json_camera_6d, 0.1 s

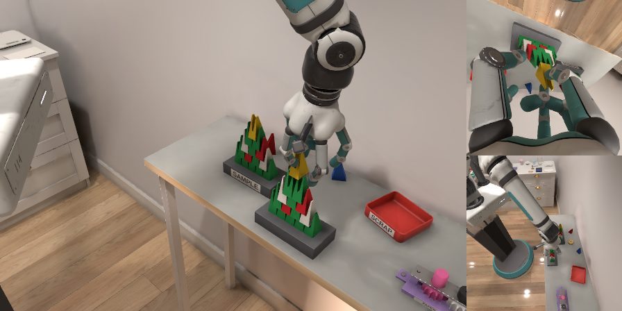R 130 1 768, -7 67 74, -21 -74 64, 45, tips 0 -57 146, 15 -5 149, -12 -17 93, -8 11 148, -59 -19 148. Base. Camera 652, -2 -82 -58
{"arm": {"position": [0.130, 0.001, 0.768], "rotation": [-0.974, 0.110, -0.195, -0.212, -0.736, 0.642], "gripper": 0.045, "thumb": [0.000, -0.057, 0.146], "index": [0.015, -0.005, 0.149], "middle": [-0.012, -0.017, 0.093], "ring": [-0.008, 0.011, 0.148], "little": [-0.059, -0.019, 0.148]}, "base": [0.000, 0.000, 0.000]}

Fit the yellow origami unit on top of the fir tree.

{"arm": {"position": [0.131, 0.014, 0.777], "rotation": [-0.975, 0.111, -0.194, -0.212, -0.737, 0.641], "gripper": 0.044, "thumb": [0.000, -0.057, 0.147], "index": [0.013, -0.004, 0.148], "middle": [-0.012, -0.017, 0.094], "ring": [-0.007, 0.010, 0.147], "little": [-0.059, -0.019, 0.148]}, "base": [0.000, 0.000, 0.000]}
